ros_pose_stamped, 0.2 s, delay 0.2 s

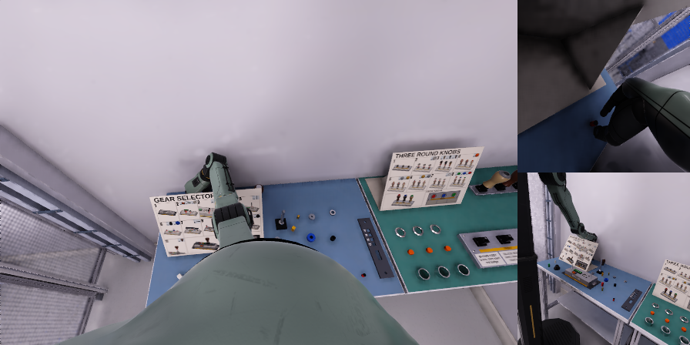R 572 344 896, 17 6 -98, -54 84 -5, 12, tips 19 34 149, 21 78 150, 8 52 89, -13 48 80. Base. Camera 102 8 1813, 58 6 -81, 11 -99 0
pose: {position: {x: 0.5722, y: 0.3442, z: 0.8963}, orientation: {x: -0.285, y: 0.954, z: 0.002, w: 0.092}}
gripper: {position: 0.0122}
thumb: {thumb_x: 0.0195, thumb_y: 0.0340, thumb_z: 0.1486}
index: {index_x: 0.0207, index_y: 0.0783, index_z: 0.1504}
middle: {middle_x: 0.0083, middle_y: 0.0522, middle_z: 0.0894}
ring: {ring_x: -0.0135, ring_y: 0.0484, ring_z: 0.0799}
base: {forward: 0.0000, left: 0.0000, turn_left: 0.000}

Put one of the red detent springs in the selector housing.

pose: {position: {x: 0.5735, y: 0.3426, z: 0.8766}, orientation: {x: -0.285, y: 0.954, z: 0.002, w: 0.092}}
gripper: {position: 0.0125}
thumb: {thumb_x: 0.0193, thumb_y: 0.0340, thumb_z: 0.1487}
index: {index_x: 0.0199, index_y: 0.0788, index_z: 0.1503}
middle: {middle_x: 0.0077, middle_y: 0.0525, middle_z: 0.0895}
ring: {ring_x: -0.0135, ring_y: 0.0483, ring_z: 0.0800}
base: {forward: 0.0002, left: 0.0000, turn_left: 0.000}
